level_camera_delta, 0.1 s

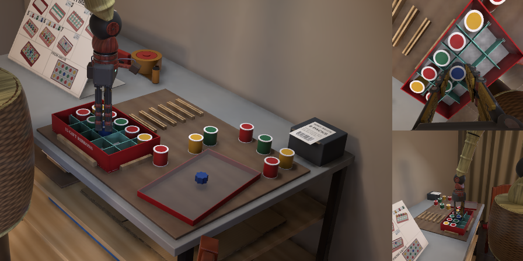R -195 835 1535, 0 100 0, -5 0 -100, 39. Base. Camera 913, 3 49 87, 100 -7 0

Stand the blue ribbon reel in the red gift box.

R499509499500500500510 B500500500
